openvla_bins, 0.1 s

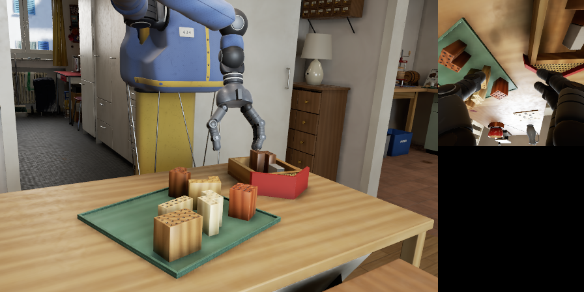R 54 -8 1107, 6 99 -10, 95 -3 31, 102, tips 0 -63 176, 15 61 178, -15 61 178. Camera 405, 5 -97 -24

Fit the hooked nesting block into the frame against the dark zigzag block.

117 132 111 127 129 129 171 128 128 128 128 128 128 128 128 128
